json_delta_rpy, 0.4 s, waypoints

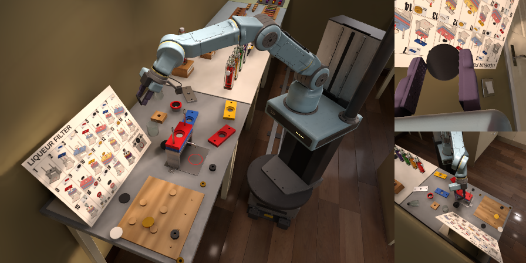R 817 -76 1144, 56 -5 -82, 3 100 -4, 40. Base. Camera 1024 636 1689, -37 -62 -69, -87 50 1

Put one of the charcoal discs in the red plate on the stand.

{"arm": {"position": {"x": -45.7, "y": 15.3, "z": 14.1}, "rotation": {"roll": -24.3, "pitch": 10.1, "yaw": 23.8}, "grip": 0.50}, "base": {"forward": -0.2, "left": -0.1, "turn_left": 0.0}}
